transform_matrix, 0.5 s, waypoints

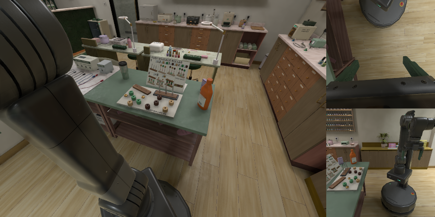R 389 215 293, -7 -5 -100, -61 79 1, 110. Base. Head -32 43. Camera -99 -42 594, 62 -38 -68, -52 -85 0
matrix: -0.790 -0.608 -0.074 0.389 -0.606 0.794 -0.048 0.215 0.088 0.008 -0.996 0.293; gripper: 0.110
base: 0.000 0.000 0.000
head: -0.550 0.750

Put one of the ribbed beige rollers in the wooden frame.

matrix: -0.313 -0.948 -0.064 0.464 -0.926 0.319 -0.200 0.065 0.210 -0.003 -0.978 0.258
head: -0.548 0.751
